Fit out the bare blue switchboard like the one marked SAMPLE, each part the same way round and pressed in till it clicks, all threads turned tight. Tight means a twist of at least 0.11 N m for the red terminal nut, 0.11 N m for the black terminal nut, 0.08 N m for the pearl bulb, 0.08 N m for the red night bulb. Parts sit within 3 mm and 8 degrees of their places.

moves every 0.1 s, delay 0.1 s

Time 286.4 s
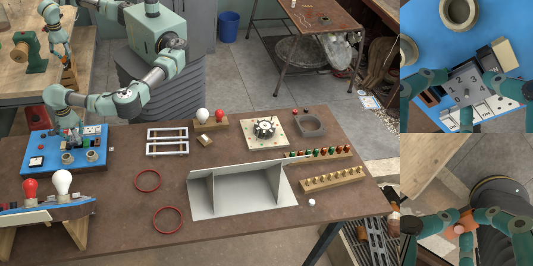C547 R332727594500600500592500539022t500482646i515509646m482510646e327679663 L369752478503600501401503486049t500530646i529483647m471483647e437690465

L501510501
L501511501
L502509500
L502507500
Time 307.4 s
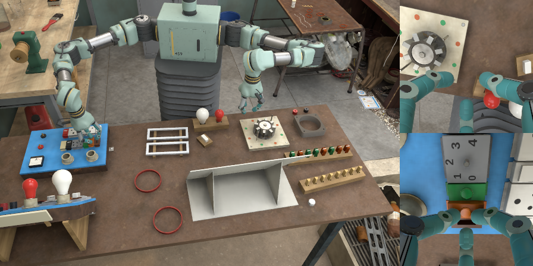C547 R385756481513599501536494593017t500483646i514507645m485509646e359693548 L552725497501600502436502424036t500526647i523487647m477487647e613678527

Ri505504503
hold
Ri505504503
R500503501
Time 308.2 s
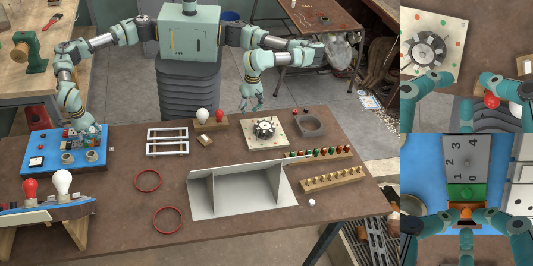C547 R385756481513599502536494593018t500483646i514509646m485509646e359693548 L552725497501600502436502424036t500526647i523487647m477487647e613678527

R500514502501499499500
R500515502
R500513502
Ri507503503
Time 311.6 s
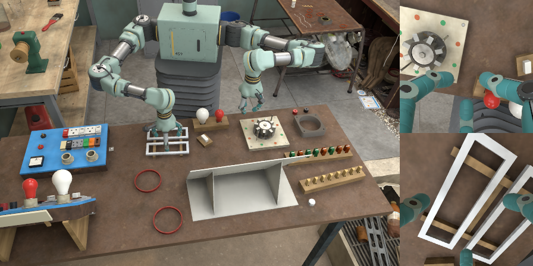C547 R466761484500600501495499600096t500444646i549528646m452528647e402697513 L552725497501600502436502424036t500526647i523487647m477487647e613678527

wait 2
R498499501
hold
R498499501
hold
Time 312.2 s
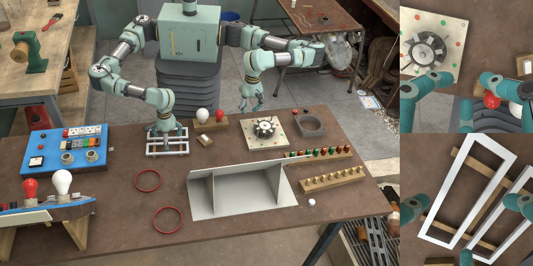C547 R466761484500600501495499600096t500444646i549528646m452528647e402697513 L552725497501600502436502424036t500526647i523487647m477487647e613678527

hold
R499504501500499500500t500501500i497498500m502499500
R499509501499499500500t500505500i492495500m507496500
R499514502t500501500i497498500m502499500
R499516502t500506500i493496500m507496499
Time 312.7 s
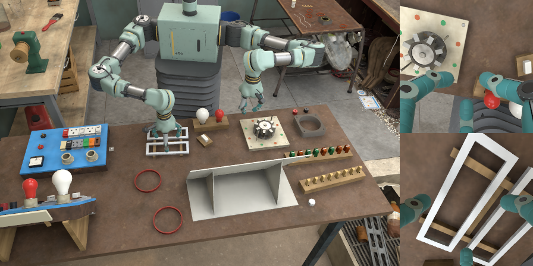C547 R466763484500600501494499600087t500447646i544525646m456526647e402698513 L552725497501600502436502424036t500526647i523487647m477487647e613678527

R499517502499499500500t500499500i503502500m498501499
R499517501m497502500
R499515501
R499512501
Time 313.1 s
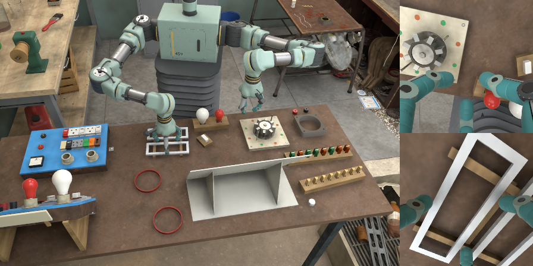C547 R465768484500600500493500600091t500446646i546527646m454527647e402702513 L552725497501600502436502424036t500526647i523487647m477487647e613678527

hold
R499503501
Ri501499501m500499500
hold
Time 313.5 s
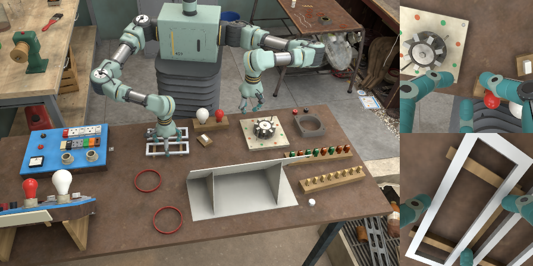C547 R465770484500600500493500600093t500445646i547528646m453528647e402703514 L552725497501600502436502424036t500526647i523487647m477487647e613678527

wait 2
Ri497498500
hold
Ri496498500
Ri496497500
hold
Ri497497500
Ri497497500
Ri496497500
hold
Ri500499499m501500500
Rt500506500i495496499m507496500
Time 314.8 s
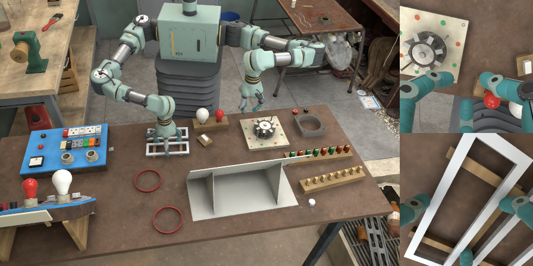C547 R465770484500600500493500600091t500445646i543526647m453527647e402703514 L552725497501600502436502424036t500526647i523487647m477487647e613678527

Rt500511500i489492498m513493499
R499498501t500514499i486490498m515491498
R499490501m511492499
R499479501t500517498i490489498m507491499
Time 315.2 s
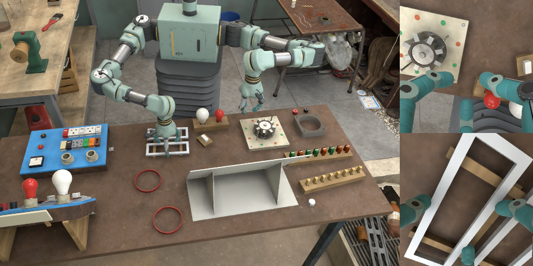C547 R465770484500600500493500600080t500446646i536525646m462525646e402703514 L552725497501600502436502424036t500526647i523487647m477487647e613678527

R495463502500499500500t500516499i492489499m506490499
R488452503
R470452506500498500500i494488499m505489499
R451461510
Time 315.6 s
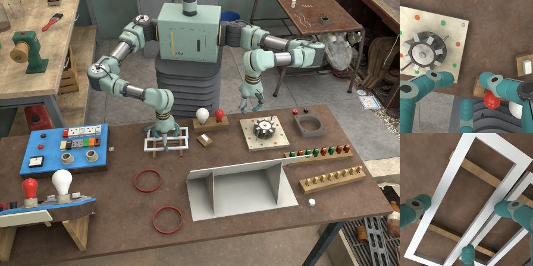C547 R462758484500600500492500600080t500446647i536524647m462525646e398694514 L552725497501600502436502424036t500526647i523487647m477487647e613678527

R433474512500498500500i494487498
R422485514
R417491515500498500500
R415495516i495487498m504489499
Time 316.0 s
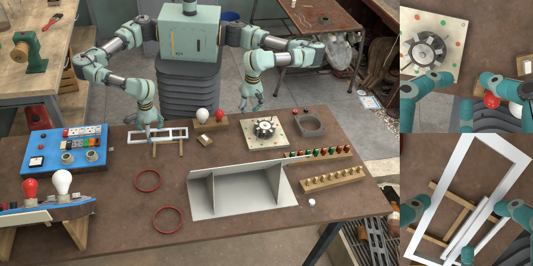C547 R441752488500600500491500600080t500445647i536524647m462524646e380689525 L552725497501600502436502424036t500526647i523487647m477487647e613678527

R415495516500498500500
R415496515
R415496516500498500500i496487498m503489499
R415496516
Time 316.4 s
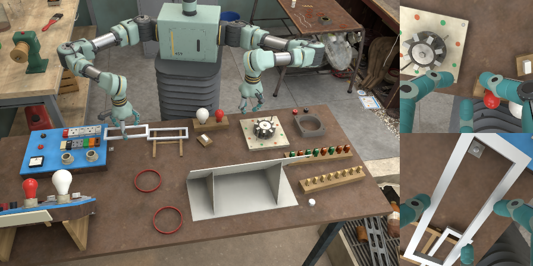C547 R415751493501600500489500599080t500445647i537523647m461524646e363687542 L552725497501600502436502423036t500526647i523487647m477487647e613678527

R415496516500498500500
R416496515
R417497515500498501500
R421499515
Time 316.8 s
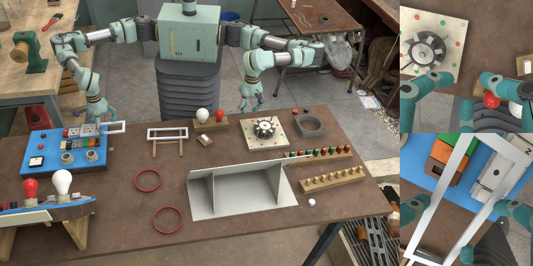C547 R388750497501600500487501599080t500445647i537523647m461523646e353686559 L552725497501600502436502423036t500526647i523487647m477487647e613678527

R432506513
R446514511500499501500
R466518507
R482518504
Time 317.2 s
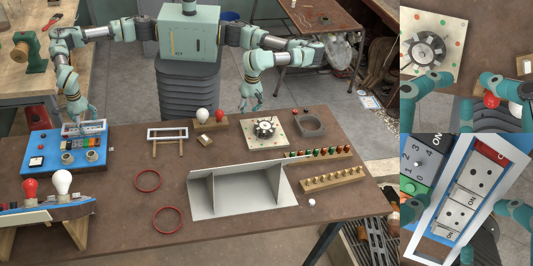C547 R370754501500600500485500599080t500445647i537523647m461523646e349688568 L552725497501600502436502423036t500526647i523487647m477487647e613678527

R493512502
R498506501500500500500
hold
hold
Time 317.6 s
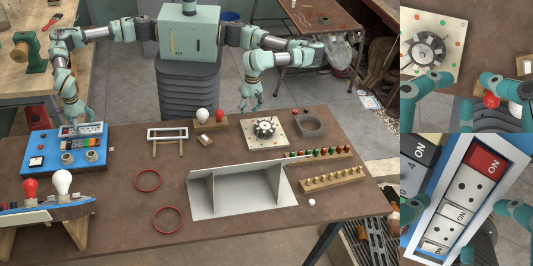C547 R368757501500600500485500599080t500445647i537523647m461523646e349689569 L552725497501600502436502424036t500526647i523487647m477487647e613678527

hold
R501498501m502489499
hold
R502498501
R503498501
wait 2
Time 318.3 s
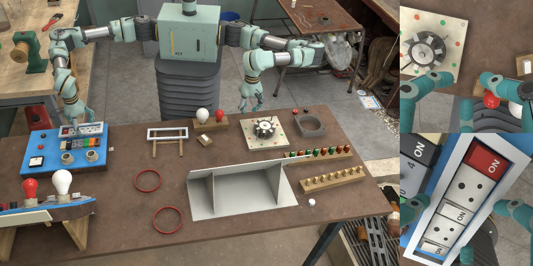C547 R368757501500600500485500599080t500445647i537523647m461523647e349689568 L552725497501600502436502424036t500526647i523487647m477487647e613678527

hold
hold
R500499501
R499500501500499501500
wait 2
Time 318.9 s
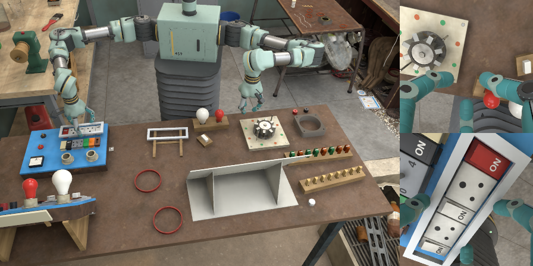C547 R368757501500600500485500599080t500445647i537523647m461523647e349689568 L552725497501600502436502424036t500526647i523487647m477487647e613678527

hold
hold
R500499502499500500500
R500500502
R500502502
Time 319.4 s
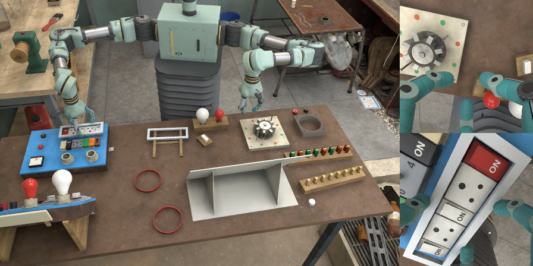C547 R368757501500600500484500599080t500445647i537523647m461523647e349689569 L552725497501600502436502424036t500526647i523487647m477487647e613678527

R501503501
R501504501
R501505501
R501505501
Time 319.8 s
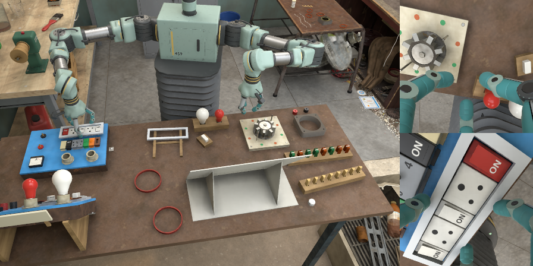C547 R368759501500600499485501599080t500445647i537523647m461523647e349690569 L552725497501600502436502424036t500526647i523487647m477487647e613678527

R500504501
hold
R500500501
hold
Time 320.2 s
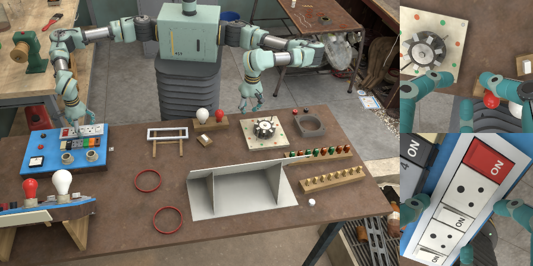C547 R368760501500600499484501599080t500445647i537523646m461523646e349690569 L552725497501600502436502424036t500526647i523487647m477487647e613678527

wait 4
R500499501
hold
hold
Rt500509500i497495500m501495500
Rt500501500i500500501m501500500
Rt500499500i501501500m499501500
Rt500497500i503501500m497501500
Rt500497500i504501500m496501500
Rt500495500i510504500m490504500
Ri514505500m489505500
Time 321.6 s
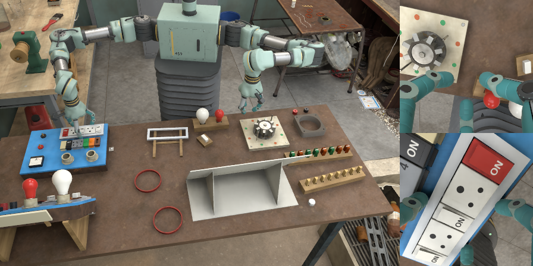C547 R368760501500600499484500599088t500441647i540525647m457525647e349690569 L552725497501600502436502424036t500526647i523487647m477487647e613678527

R501500501i514505499m490505500
Rt500495500i509503499
Ri501500500m500501500
R500499501t500495499i497499500m502499500
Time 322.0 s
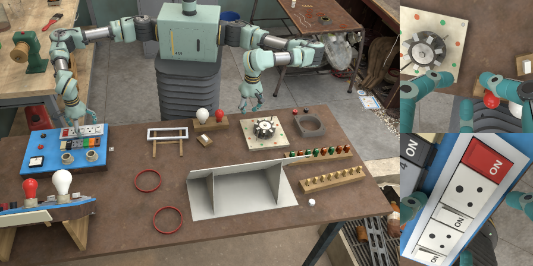C547 R368760501500600499485501599104t500440647i553530646m448530647e349690569 L552725497501600502436502424036t500526647i523487647m477487647e613678527

R500499502t500495499m503499500
R500496502t500494499m502499500
R501491501
R502488498t500496499
R503488494t500498500
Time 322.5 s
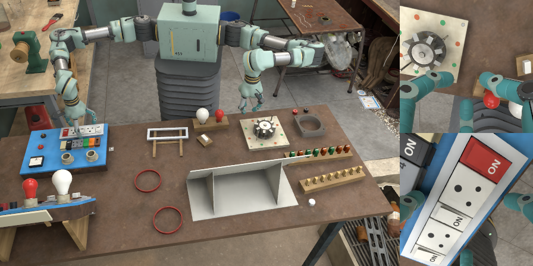C547 R368760502500600499485500599102t500437646i549529646m451529647e348690569 L552725497501600502436502424036t500526647i523487647m477487647e613678527

R504491494t500499500
R503494495
Rt500504500
Rt500506500
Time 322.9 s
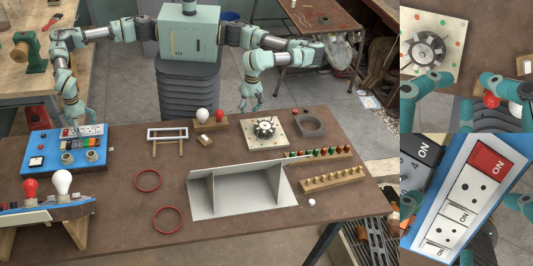C547 R368757500500600499484501599103t500436646i549529646m451529647e349689568 L552725497501600502436502424036t500526647i523487647m477487647e613678527

Rt500507500
hold
hold
Rt500507500i492496500m507496500
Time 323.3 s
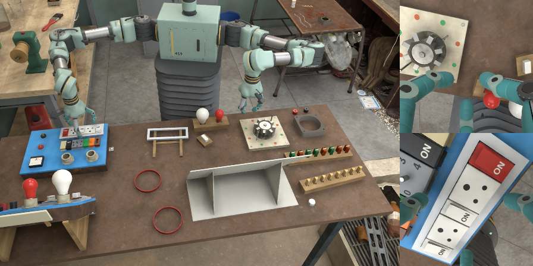C547 R368757500500600499484501599098t500443646i549529646m451529647e349689568 L552725497501600502436502424036t500526647i523487647m477487647e613678527

Rt500510500i489494500m510494500
Rt500509500i489494500m510494500
Rt500507500i496497500m509495500
Ri496497500m504497500
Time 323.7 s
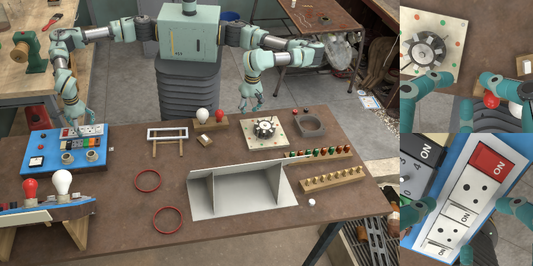C547 R368757500500600499484501599075t500453646i539523646m461523647e349689568 L552725497501600502436502423036t500526647i523487647m477487647e613678527

Rt500504500i497498500m503498500
Rt500501500i499499500
Rt500504500i494497499m507496499
Rt500503500i498499500m501499500
Rt500504499i495497499m504497499
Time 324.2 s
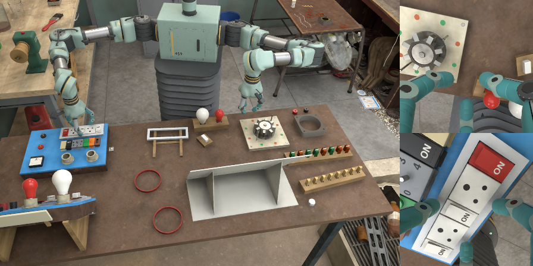C547 R368757500500600499484501599065t500458646i535520646m466520646e349689568 L552725497501600502436502424036t500526647i523487647m477487647e613678527

R500500501t500501500i501501500m498501500
R500503501
R500506501501500499500t500499501i502501501
R501509501
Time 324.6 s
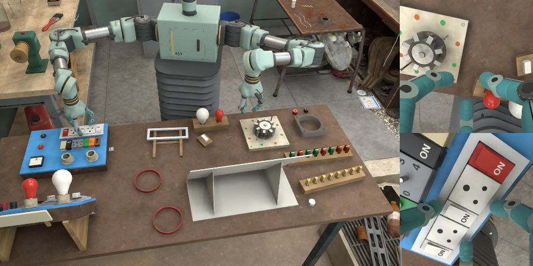C547 R368758500500600499484501599065t500459646i535520646m465520646e349690567 L552725497501600502436502424036t500526647i523487647m477487647e613678527

R501510501
R501512501
R501515501
R500517501
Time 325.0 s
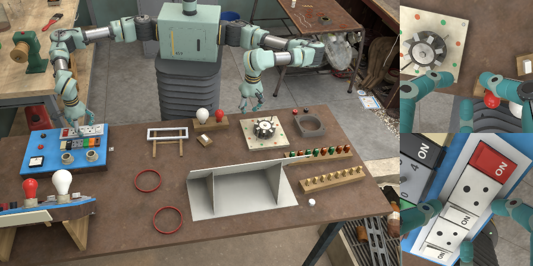C547 R369759500500600500485500599066t500459647i536521646m466521645e349690566 L552725497501600502436502424036t500526647i523487647m477487647e613678527

R500517502m498500502
Ri499499502
R499517502m497500503
hold
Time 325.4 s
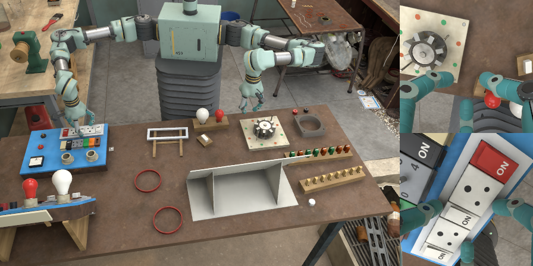C547 R369759499500600500485500599066t500459647i537522645m466521645e350690566 L552725497501600502436502424036t500526647i523487647m477487647e613678527

R499517502500500499500t500499500i498498503
Rm496499504
Ri497497503
R499513503t500489500i506502503m486504503
R499505503t500483500i513507502m478508502
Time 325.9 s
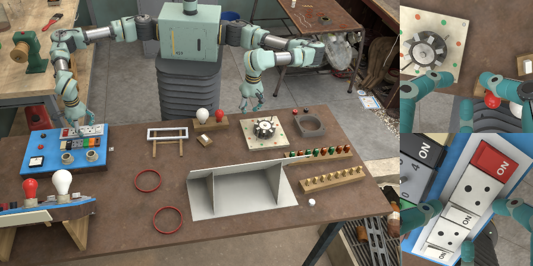C547 R369759499500600501485499599068t500457647i537522646m467521646e350690565 L552725497501600502436502424036t500526647i523487647m477487647e613678527

R505494503499501499500t500486500i516508502m474509501
R515482504499502499500t500494500i519509501m472510500
R534476506t500497500i517508500m478509498
R556475507499502500500t500497500i505503499m500502499
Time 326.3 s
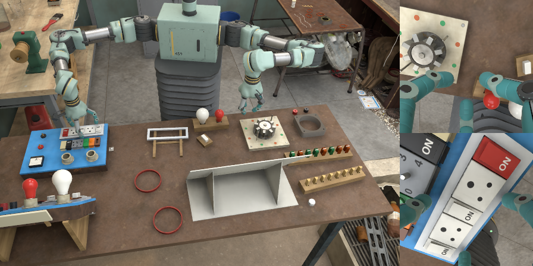C547 R372756499500600501486499599106t500445647i553530648m441531647e350689566 L552725496501600503436503423036t500526647i523487647m477487647e613678527

R573482508499502500500t500499500i497499499m509498500
R583491509i494497499m512496500e515496467
R587496509500502499500i495498499
R588498509500502499500
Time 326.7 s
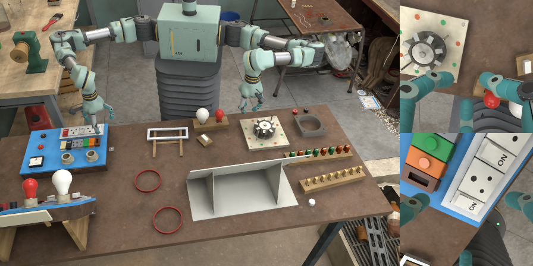C547 R396752501500600500488500599098t500444647i550528647m450528647e353688558 L552725497501600502436502423036t500526647i523487647m477487647e613678527

R588498509500503499500
R588498509
R588498509500502500500
R589498509500502500500
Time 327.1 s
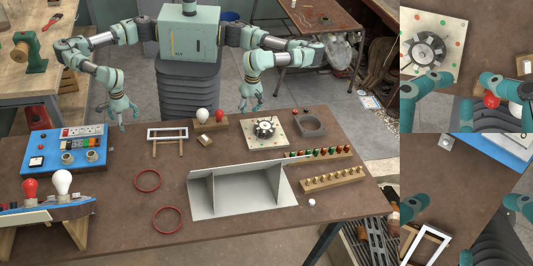C547 R423751503500600500491500600097t500444647i549528647m451528646e363688541 L552725497501600502436502424036t500526647i523487647m477487647e613678527

R588499509500502499500
R587499509500502499500
R581503509500502499500
R572510508
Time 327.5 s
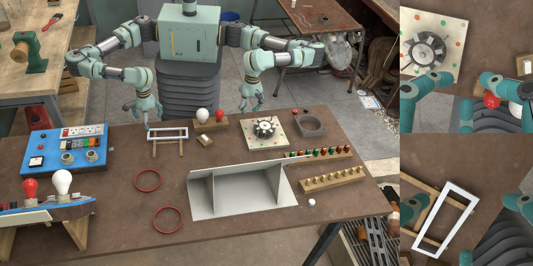C547 R450752505500600500493500600097t500444647i549528647m451528646e382691524 L552725497501600502436502424036t500526647i523487647m477487647e613678527

R555519507
R534525505500501499500
R517524503
R505516502
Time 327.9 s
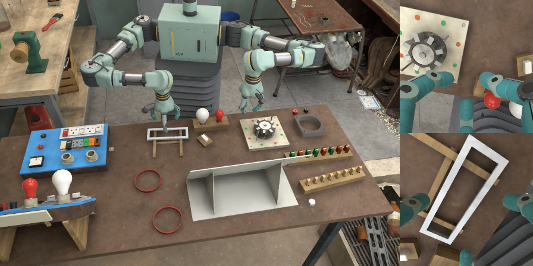C547 R464758507500600500494500600097t500444647i549528647m451528646e394697516 L552725497501600502436502423036t500526647i523487647m477487647e613678527

hold
R500502501
hold
hold
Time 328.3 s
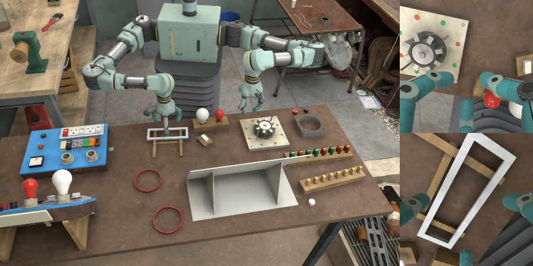C547 R464760507501600500494500600097t500444647i549528647m451528646e394698516 L552725497501600502436502424036t500526647i523487647m477487647e613678527

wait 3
R498499501
R497499501
hold
hold
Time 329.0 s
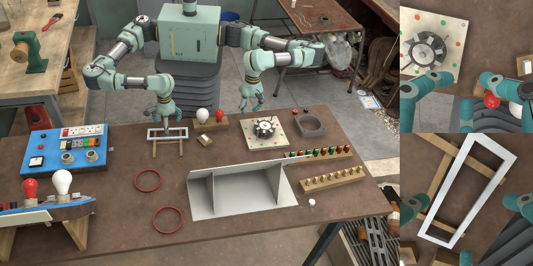C547 R464760507501600500494500600097t500444647i549528647m451528646e394698516 L552725497501600502436502423036t500526647i523487647m477487647e613678527

hold
hold
R500504501
R500510501
R501515501499500501500
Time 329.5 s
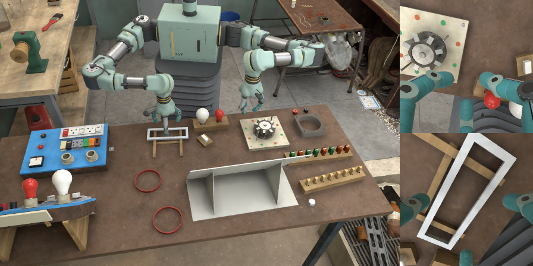C547 R464761507501600500494500600097t500444647i549528647m451528646e394699516 L552725497501600502436502424036t500526647i523487647m477487647e613678527

R500517501
R500517501
R499517501
R499515501
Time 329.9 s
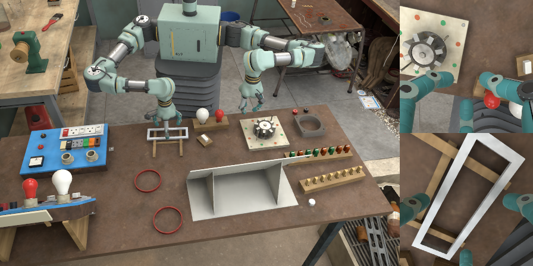C547 R464767507500600500494500600097t500444647i549528647m451528646e395702516 L552725497501600502436502424036t500526647i523487647m477487647e613678527

R499512501500500500500
R500508501
R500504501
hold
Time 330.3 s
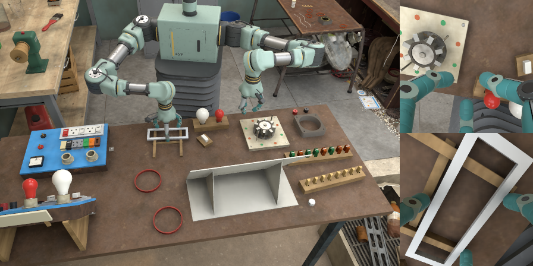C547 R464770507500600500494500600096t500444647i549528647m452528646e395705517 L552725497501600502436502424036t500526647i523487647m477487647e613678527

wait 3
Rt500501500i496497500m505497500
hold
Rt500502500i496497500
Rt500498500i496497500m500499500
